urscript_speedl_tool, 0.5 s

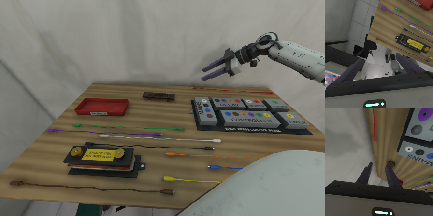R 229 276 588, -62 66 43, -20 40 -89, 49. L -449 153 60, 0 100 0, 88 0 48, 128. Base. Head -29 42. Camera 439, 0 66 75, 100 0 0

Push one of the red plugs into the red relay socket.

speedl(in_tool([0.083, -0.073, 0.121, 0.04, -0.06, 0.70]), a=5) # right
rq_move(183) # right
speedl(in_tool([0.000, 0.000, 0.000, 0.00, 0.00, 0.00]), a=5) # left
rq_move(0) # left
set_base([0.000, 0.000, 0.000])
set_head([0.00, 0.00])
